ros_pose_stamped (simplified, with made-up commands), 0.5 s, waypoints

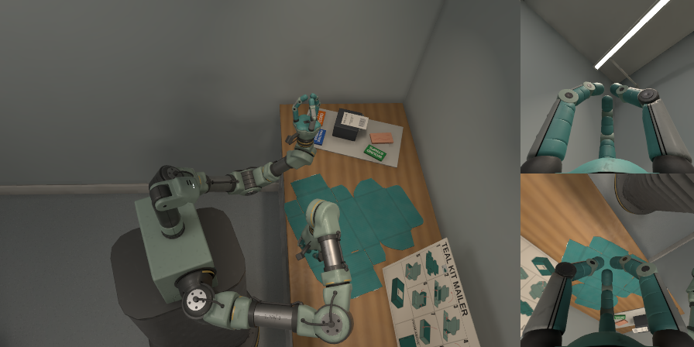R 423 -157 1123, 0 0 -100, 0 100 0, 11, tips 0 -14 147, 12 6 146, -12 6 146. L 551 216 1404, 6 15 99, -8 -98 16, 12, tips 0 14 146, 12 -7 147, -12 -7 147. Base. Camera 67 -612 2356, 20 53 -82, 93 -36 0
right_pose: {position: {x: 0.4230, y: -0.1570, z: 1.1226}, orientation: {x: 0.000, y: -1.000, z: -0.001, w: 0.001}}
right_gripper: {position: 0.0115}
right_thumb: {thumb_x: 0.0000, thumb_y: -0.0141, thumb_z: 0.1465}
right_index: {index_x: 0.0119, index_y: 0.0065, index_z: 0.1462}
right_middle: {middle_x: -0.0119, middle_y: 0.0065, middle_z: 0.1462}
left_pose: {position: {x: 0.5510, y: 0.2162, z: 1.4037}, orientation: {x: 0.028, y: 0.078, z: 0.996, w: 0.042}}
left_gripper: {position: 0.0118}
left_thumb: {thumb_x: 0.0000, thumb_y: 0.0137, thumb_z: 0.1464}
left_index: {index_x: 0.0121, index_y: -0.0071, index_z: 0.1467}
left_middle: {middle_x: -0.0121, middle_y: -0.0070, middle_z: 0.1467}
base: {forward: 0.0000, left: 0.0000, turn_left: 0.000}

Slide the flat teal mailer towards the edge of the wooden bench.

right_pose: {position: {x: 0.4230, y: -0.1568, z: 1.1226}, orientation: {x: 0.000, y: -1.000, z: 0.000, w: 0.001}}
right_thumb: {thumb_x: 0.0000, thumb_y: -0.0140, thumb_z: 0.1465}
right_index: {index_x: 0.0122, index_y: 0.0066, index_z: 0.1464}
right_middle: {middle_x: -0.0122, middle_y: 0.0066, middle_z: 0.1464}
left_pose: {position: {x: 0.5894, y: 0.1481, z: 1.3537}, orientation: {x: 0.219, y: -0.218, z: 0.946, w: 0.094}}
left_gripper: {position: 0.0119}
left_thumb: {thumb_x: 0.0000, thumb_y: 0.0143, thumb_z: 0.1462}
left_index: {index_x: 0.0121, index_y: -0.0065, index_z: 0.1471}
left_middle: {middle_x: -0.0121, middle_y: -0.0065, middle_z: 0.1471}
base: {forward: -0.0001, left: -0.0004, turn_left: 0.000}
